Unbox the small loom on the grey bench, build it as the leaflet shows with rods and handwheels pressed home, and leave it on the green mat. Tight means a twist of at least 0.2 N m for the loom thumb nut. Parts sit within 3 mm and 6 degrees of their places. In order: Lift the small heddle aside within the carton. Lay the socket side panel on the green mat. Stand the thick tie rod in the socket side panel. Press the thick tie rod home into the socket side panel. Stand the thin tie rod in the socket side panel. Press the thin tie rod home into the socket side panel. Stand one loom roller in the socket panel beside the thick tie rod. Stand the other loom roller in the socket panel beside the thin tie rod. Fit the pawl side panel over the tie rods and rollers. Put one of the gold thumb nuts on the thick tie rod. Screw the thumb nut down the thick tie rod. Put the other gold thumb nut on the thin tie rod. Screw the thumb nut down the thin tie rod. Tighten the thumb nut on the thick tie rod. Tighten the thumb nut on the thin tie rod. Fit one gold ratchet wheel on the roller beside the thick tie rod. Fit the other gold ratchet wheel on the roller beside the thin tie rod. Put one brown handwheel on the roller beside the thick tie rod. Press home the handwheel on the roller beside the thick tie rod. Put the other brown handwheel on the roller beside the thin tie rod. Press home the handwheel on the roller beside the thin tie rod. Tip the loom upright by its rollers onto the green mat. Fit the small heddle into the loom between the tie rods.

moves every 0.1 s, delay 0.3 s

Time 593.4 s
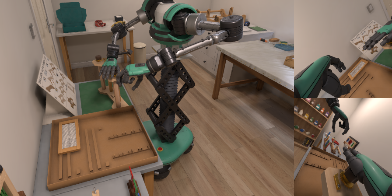C533 R451633501502589454496454411030t555604574i527644597m504654601r483645598l460624585e448599629 L477610447461592501592539499045t515483625i524423626m506423626r490460566l479461559e591557480

R500506500t499501500
R500506500
R500508500
R499510500t501500500
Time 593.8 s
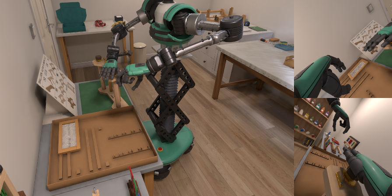C533 R451635501502589454496454411030t555604574i527644597m504654601r483645598l460624585e449600629 L477610447461592501592539499045t515483625i524423626m506423626r490460566l479461559e591557480

R498511500
R498513501t501499501
R497515501t501499501
R497517501
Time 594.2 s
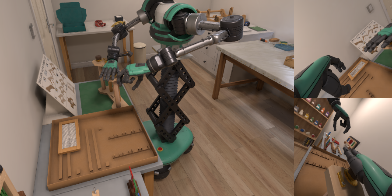C533 R452636501502588453496454412029t556604574i527644597m504654601r483645598l460624585e449600628 L477609447461592501592539499045t515483625i524423626m506423626r490460566l479461559e591557480

R497519501t499500500
R497521501t499500500
R496523501
R496525500t500500501
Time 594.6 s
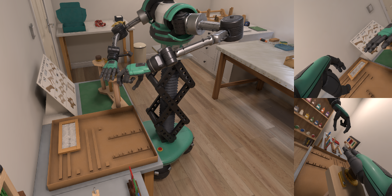C533 R452636501502589454496454411030t557604574i527644597m504654601r483645598l460624585e449600628 L477609448461592501592539499045t515483625i524423626m506423626r490460566l479461559e591557480

R498501498500500500500t499500501
Rt499500501
hold
hold
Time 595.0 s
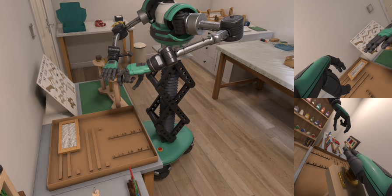C533 R453636501503589454496454411030t556604574i527644597m504654601r483645598l460624585e449599628 L477609448461592501592539499045t515483625i524423626m506423626r490460566l479461559e591557480

hold
hold
R498497500t501500500
R498489500
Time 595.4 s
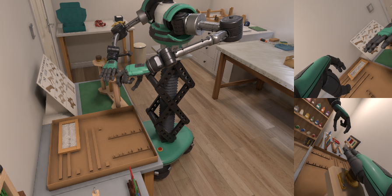C533 R452636501503589454496455411030t555604575i527644597m504654601r483645598l460624585e449600628 L477610447461592501592539499045t515483625i524423626m506423626r490460566l479461559e591557480

R498480500
R500477500t501500500
R501483501
hold
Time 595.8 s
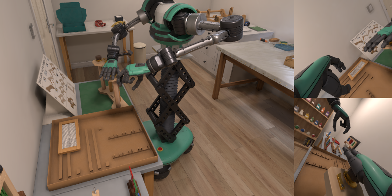C533 R452633501502589454496454411030t556604575i527644597m504654601r483645598l460624585e448598628 L477610447461592501592539499045t515483625i524423626m506423626r490460566l479461559e591557480

Rt497501500
Rt496502500
Rt497501500
R500502500t501500500
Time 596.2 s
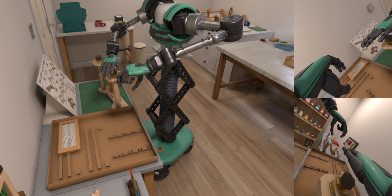C533 R452627501502589454496454411031t557603575i527644597m504654601r483645598l460624585e447597629 L477610447461592501592539499045t515483625i524423626m506423626r490460566l479461559e591557480

R500504500
R500506500t501500500
R500506500t501500500
R500506500
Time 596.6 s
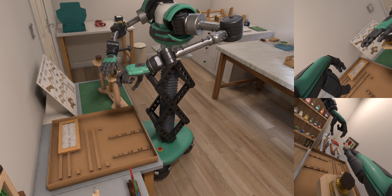C533 R452628501502589454496454411030t555604575i527644597m504654601r483645598l460624585e447597629 L477610447461592501592539499045t515483625i524423626m506423626r490460566l479461559e591557480

R500505500
R500505500t499500500
R500505500
R500506500
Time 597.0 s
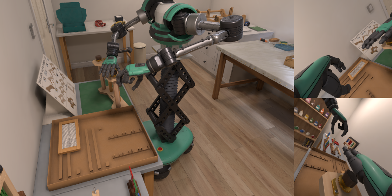C533 R452630501503589454496454411030t556604574i527644597m504654601r483645598l460624585e448598628 L477610447461592501592539499045t515483625i524423626m506423626r490460566l479461559e591557480

R500506501
R500505501
R500505500
R501505500
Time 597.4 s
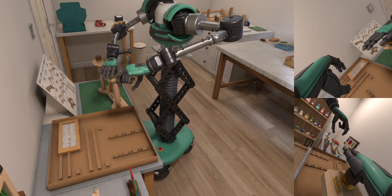C533 R452633501502589454496454411030t555604574i527644597m504654601r483645598l460624585e448599628 L477610447461592501592539499045t515483625i524423626m506423626r490460566l479461559e591557480

R501505500
R500505500
R499506500t499501500
R499507501
